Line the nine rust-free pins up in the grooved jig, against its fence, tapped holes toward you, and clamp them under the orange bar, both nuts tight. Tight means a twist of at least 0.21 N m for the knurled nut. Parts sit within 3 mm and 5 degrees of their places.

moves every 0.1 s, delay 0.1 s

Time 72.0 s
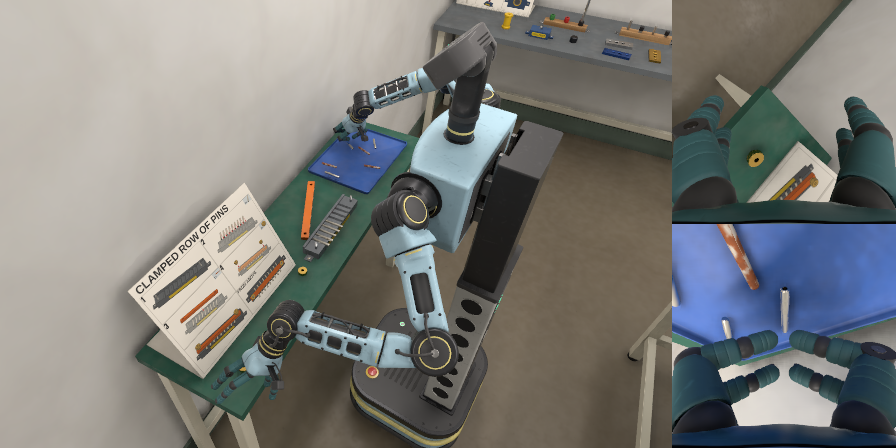C546 R514771632478589540412500452008t519488609i519512609m481512609r481488609e591686593 L450760372454584471421446470112t519566631i519434631m481434631r481566631e549714371

R496520507500503500500
R496522507
R497518505
R499511502
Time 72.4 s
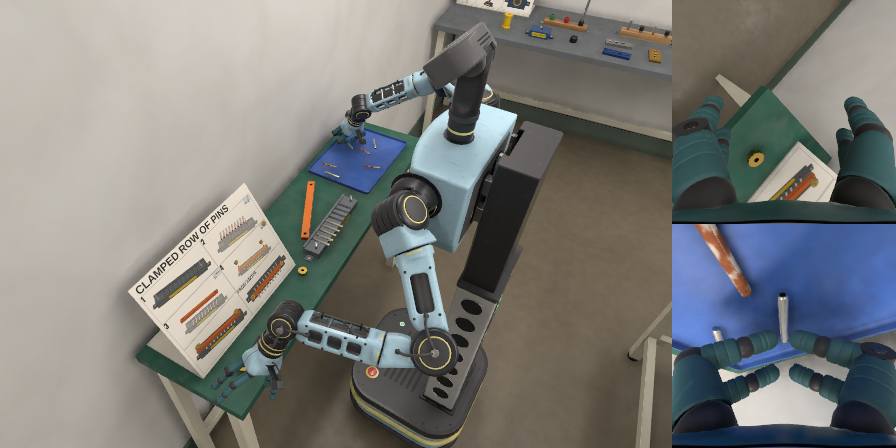C546 R513777634480589540411500454008t519488609i519512609m481512609r481488609e588688592 L449760372454584471421446470112t519566631i519434631m481434631r481566631e549714371

R500505500
hold
hold
hold
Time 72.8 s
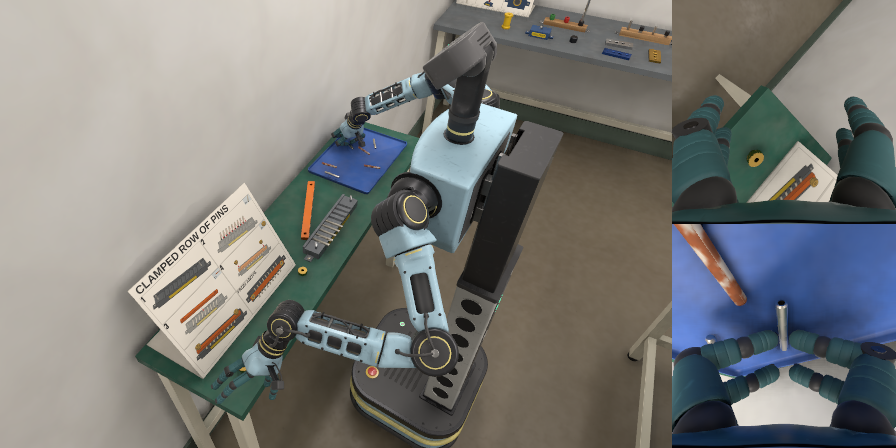C546 R513779634480589540411500455008t519488609i519512609m481512609r481488609e586690591 L450760372454584471421446470112t519566631i519434631m481434631r481566631e549714371

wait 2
Rt500505500i500495500m500495500r500505500
R501499500500501500500
Rt500505500i500495500m500495500r500505500
Rt500505500i500495500m500495500r500505500
Rt500502498i500497497m500497497r500502498
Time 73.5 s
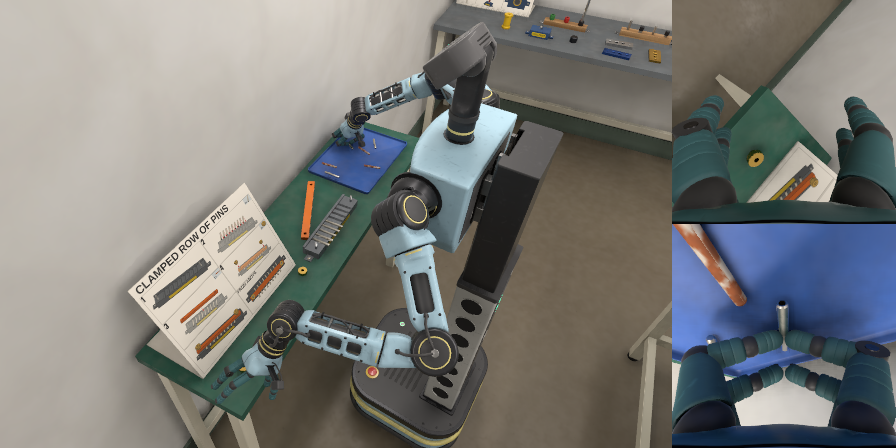C546 R513779634480589540411500455000t519492610i519508610m481508609r481492609e586690591 L450760372454584471421446470112t519566631i519434631m481434631r481566631e549714371

R501500499i500496496m500497497r500502497
Rt500504497i500494496m500495497r500505497
Rm500495497r500505497
Ri500494497
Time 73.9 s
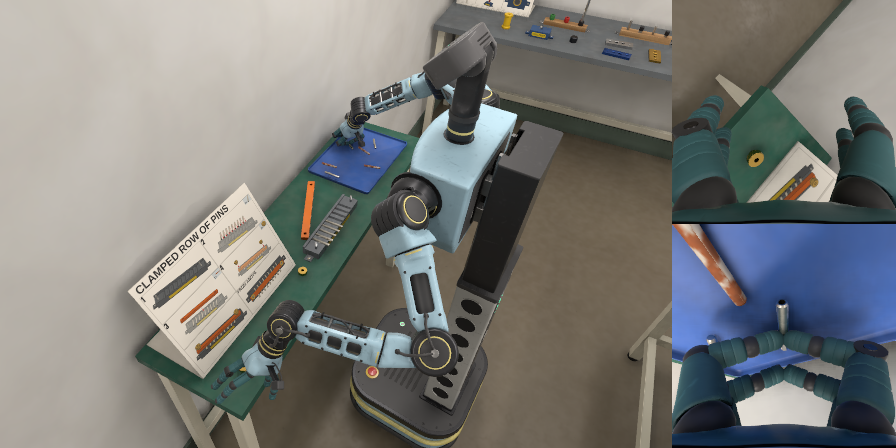C546 R513779634480589540410500455000t519493609i519507609m481506609r481494608e586690591 L449760372454584471421446470112t519566631i519434631m481434631r481566631e549714371

Rt500505497m500495496r500505496
R501498500i500492495m500494496r500506496
R501495499i500492494m500493495
R500489494501499500500t500506496i500491494r500507495
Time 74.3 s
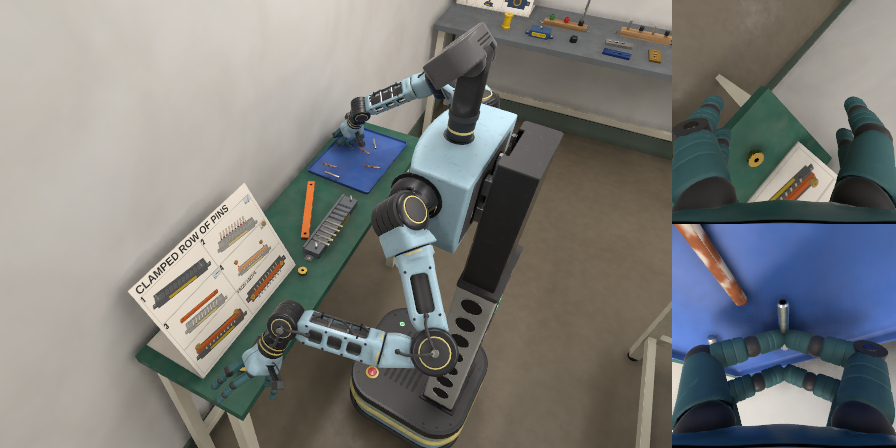C546 R513779634480589540410500455000t519493609i519508610m481506609r481494608e586690591 L450760372454584471421446470112t519566631i519434631m481434631r481566631e549714371

R499483486501497500500t500504497i500493495m500495497r500505497
R497480473500495500500
R496478460500494500500
R495479450500492500500t500505496i500492494m500494495r500506495e510487503
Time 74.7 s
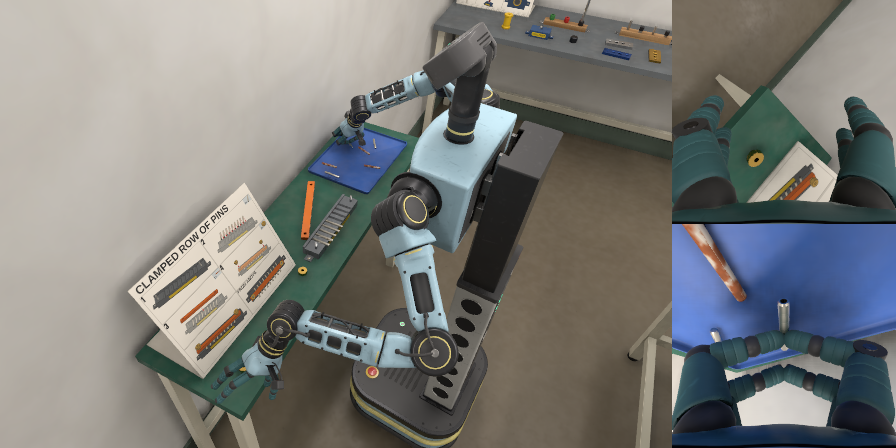C546 R513774629479589540412500453000t519493609i519508610m481506609r481494609e590687592 L450760372454584471421446470112t519566631i519434631m481434631r481566631e549714371

R495480444500491500500t500506496i500491493m500493495r500507495
R494483440500490500500t500507495i500490492m500492494r500508494
R494485439499490500500i500488491m500491493r500509493
R494486439499490500500t500508494i500487490m500490492r500510492
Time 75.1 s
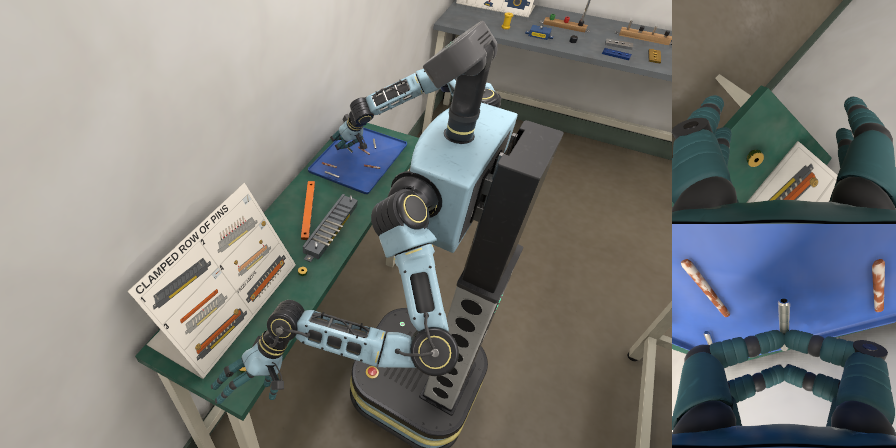C546 R510768614475589539416501445000t519493609i519508610m481505609r481494608e592684593 L450760372454584471421446470112t519566631i519434631m481434631r481566631e549713371

R494488439499490500500
R494489438500490500500
R494490438500490500500e485499498
R494491438500490500500e481499497
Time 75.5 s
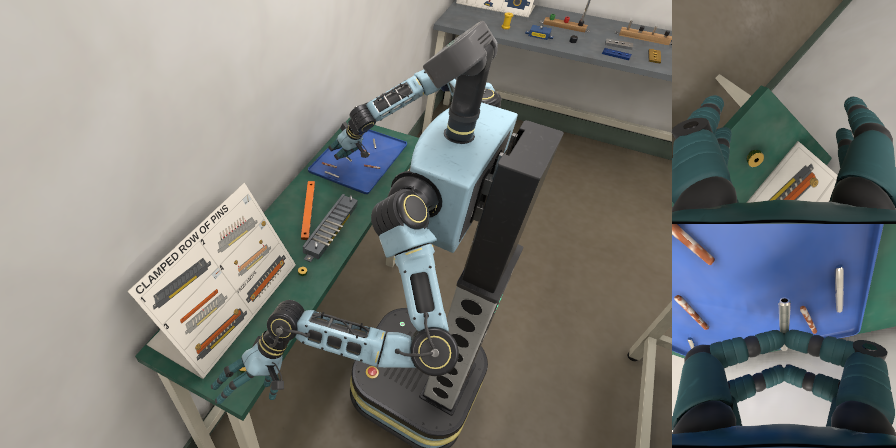C546 R508764592471589535423500436000t519493609i519508610m481505608r481495608e590684593 L450760372454584471421446470112t519566631i519434631m481434631r481566631e549713371

R494492438499490500500e478499496
R494494438499490500500
R494495438499490500500t500507495i500489491m500492494r500508494
R494496438500490500500t500506496i500490492r500507495
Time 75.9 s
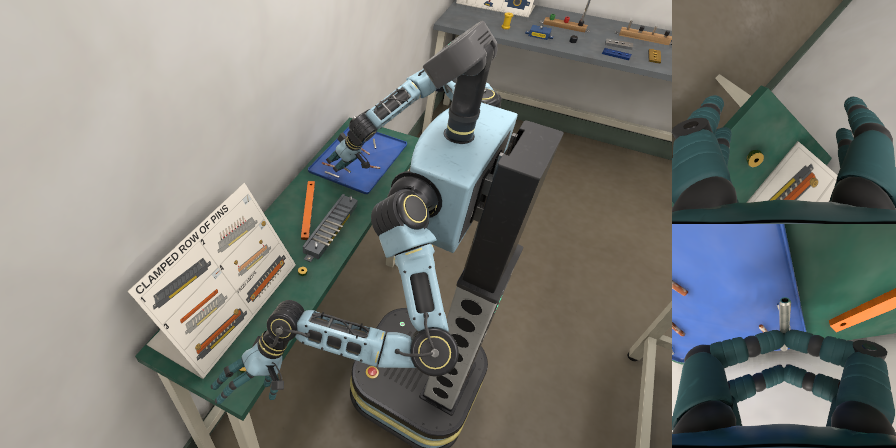C546 R505762575468589532430500429000t519493609i519508610m481505608r481495608e585683592 L449760372454584471421446470112t519566631i519434631m481434631r481566631e549713371

R494497439500490500500t500504497i500493494m500496497r500504497
R494498439500490500500
R494500438500490500500i500493495
R494502438499490500500e462508480
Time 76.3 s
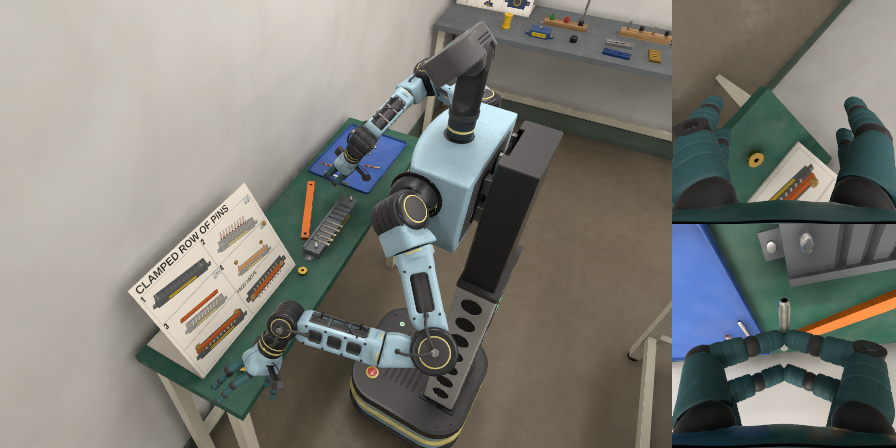C546 R503761556465589529438501422000t519493609i519508610m481506609r481494608e575686589 L449760372454584471421446470112t519566631i519434631m481434631r481566631e549713371

R494504438499490500500
R495507442499490500500
R495510447500491500500
R497512458500493500500
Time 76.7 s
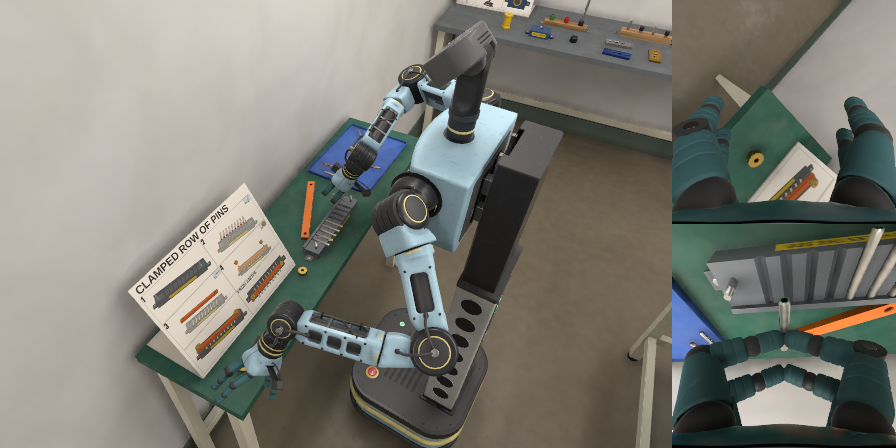C546 R500762536462589525447500415000t519493609i519508610m481506609r481494608e563689582 L449760372454584471421446470112t519566631i519434631m481434631r481566631e549713371

R498513472
R500511485499497501500i500492494m500494496r500506496
Rt500504498i500493495m500495497r500505497
hold
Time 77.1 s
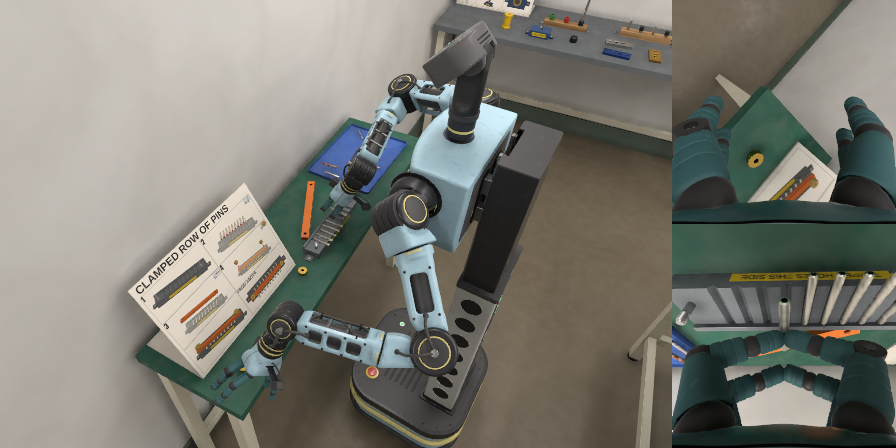C546 R498766525461589522452501412000t519493609i519508610m481506609r481494608e556693576 L449760372454584471421446470112t519566631i519434631m481434631r481566631e549713371

hold
Rt500504497
hold
hold
